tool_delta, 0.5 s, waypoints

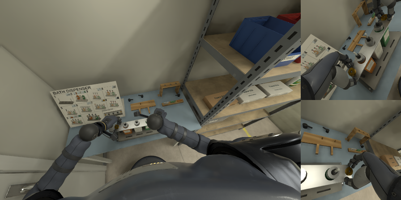R 41 626 284, -1 100 0, 35 0 94, 36, tips 15 21 124, 24 72 125, 6 73 125, -10 40 66, -21 39 60. L -216 626 229, 0 100 0, -30 0 -95, 38, tips 15 -21 124, 24 -73 126, 7 -74 125, -10 -40 66, -21 -39 60. Base. Camera 764, 0 82 57, 100 0 0

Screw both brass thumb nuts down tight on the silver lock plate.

R500500500499500477497t500501501i500498501m500498501r500500501l501501499 L500500500500500500501t500500500i500500500m500500500r500500500l500500500 B500500500
